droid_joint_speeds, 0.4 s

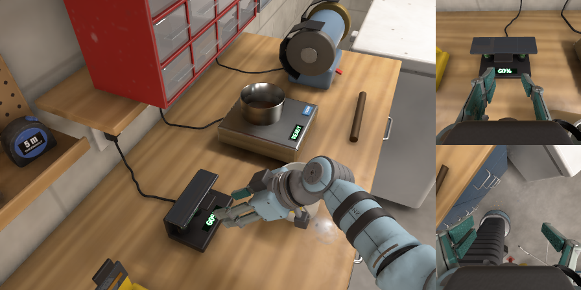R joints 70 0 45 0 -115 0, 553 -212 246, 0 0 -100, 0 -100 0, 120. L joints -11 54 92 13 -54 63, 383 581 82, 50 50 -71, 71 -70 -1, 52. Torso joints 488. Camera -6 710 653, 69 -19 -70, -31 -95 -5

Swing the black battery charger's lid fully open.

[0.00, 0.00, -0.01, 0.00, 0.00, 0.00, 0.00, 0.19, -0.21, -0.34, -0.09, 0.19, -0.23, 0.89, 0.000]
